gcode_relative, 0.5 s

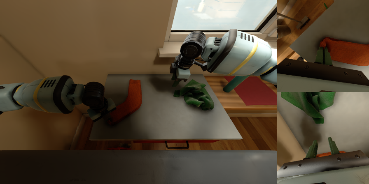R 537 -191 286, 13 -1 -99, -99 9 -13, 36. L 378 165 167, -3 1 -100, 62 -79 -2, 3. Base. Head 0 52. Camera 176 2 654, 62 0 -79, 0 -100 0

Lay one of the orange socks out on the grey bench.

T2 G91 G1 X33.4 Y-44.8 Z20.6 A17.0 B12.7 C1.3 S0.0
